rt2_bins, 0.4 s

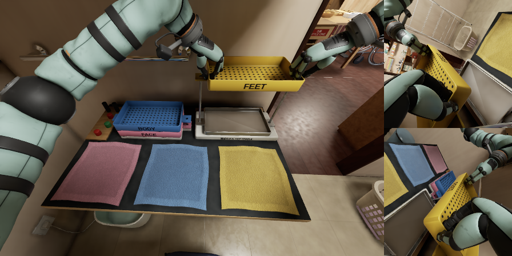R 615 -273 263, 30 2 -95, -1 100 2, 0, tips 13 34 104, 18 43 106, 4 44 105. L 613 -19 264, 30 2 -95, -1 100 2, 0, tips 13 -37 103, 18 -45 105, 5 -46 104. Base. Head 3 32. Camera 232 4 470, 66 5 -75, 5 -100 -2

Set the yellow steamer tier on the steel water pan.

0 128 128 120 128 128 128 255 128 128 128 128 128 128 128 128 128 129 128 120 128 128 128 254 128 129 129 127 128 127 128 128 128 128 128 128 128 128
